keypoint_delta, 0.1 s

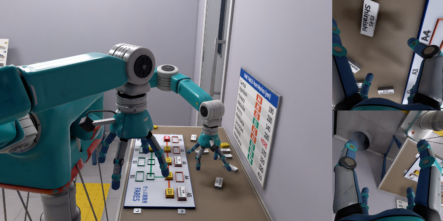R -61 317 517, 0 100 0, 32 0 95, 126, tips 0 -73 123, 72 0 123, 0 72 123, -72 0 123. L 176 562 949, 0 100 -1, -69 0 -73, 96, tips 0 55 123, 96 0 108, 0 -55 123, -92 0 112. Base. Camera 1435, 1 35 94, 100 -3 0

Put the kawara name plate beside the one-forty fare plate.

R500500500i500500500 L535500551474501523522501477t500500500i500500500m500500500r496500497 B500500500
